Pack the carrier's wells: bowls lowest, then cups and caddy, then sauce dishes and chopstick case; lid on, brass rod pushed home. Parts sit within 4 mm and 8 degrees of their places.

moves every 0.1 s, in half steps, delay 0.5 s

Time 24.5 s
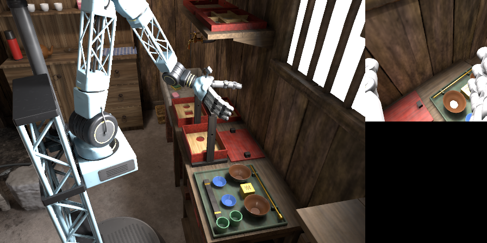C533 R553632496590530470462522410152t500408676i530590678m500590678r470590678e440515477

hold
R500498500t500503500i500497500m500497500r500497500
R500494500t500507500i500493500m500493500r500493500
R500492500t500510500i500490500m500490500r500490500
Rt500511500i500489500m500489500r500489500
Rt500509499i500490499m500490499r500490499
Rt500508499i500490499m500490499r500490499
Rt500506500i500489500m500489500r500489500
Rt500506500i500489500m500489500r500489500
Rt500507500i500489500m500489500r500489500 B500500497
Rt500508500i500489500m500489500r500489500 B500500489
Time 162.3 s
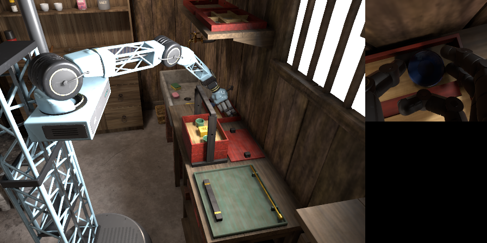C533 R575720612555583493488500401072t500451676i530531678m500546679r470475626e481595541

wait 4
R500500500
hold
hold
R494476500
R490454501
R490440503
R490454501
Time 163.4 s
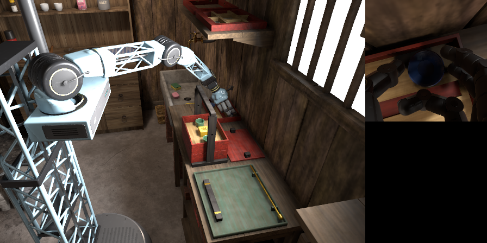C533 R576720612555583493488500401071t500452676i530531678m500547678r470475626e481595541

R496474499
R498490499
hold
R500500500
hold
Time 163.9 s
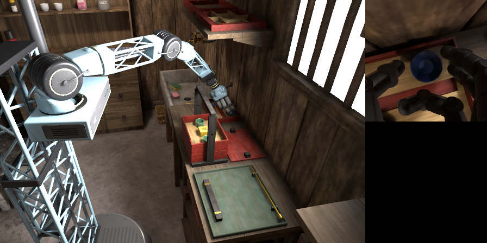C533 R574712612556583493488500401071t500452676i530531678m500547678r470475626e481584541

hold
Rt500510500m500493500
Rt500509501
Rt500509501m500493500
Rt500509500m500493500
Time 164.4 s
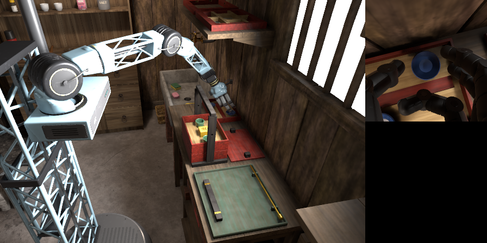C533 R573709612555583493488500401071t500452676i530531678m500547678r470475626e481583541

Rt500509500m500494500
Rt500509500m500494500
Rm500495500
Rm500497500
hold
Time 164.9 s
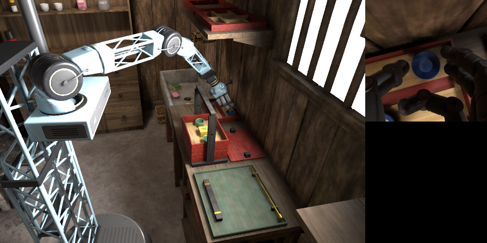C533 R573710612555583493488500401054t500462676i530531678m500539678r470475626e481583541

hold
hold
R476490494500494500500
R447482487500488500500
R422472479500484500500e467390515
R410472472500482500500
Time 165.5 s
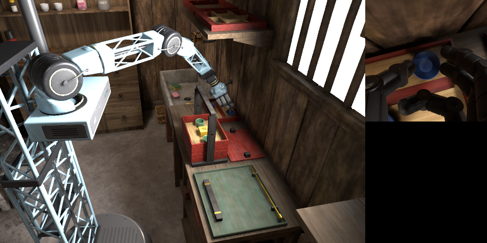C533 R573710612555583493488500401039t500471676i530531678m500533678r470475626e481583541

R401470470500478500500
R395468470498478501500
R392466467499478502500e424402524
R392466469499476502500
R399468471498478501500
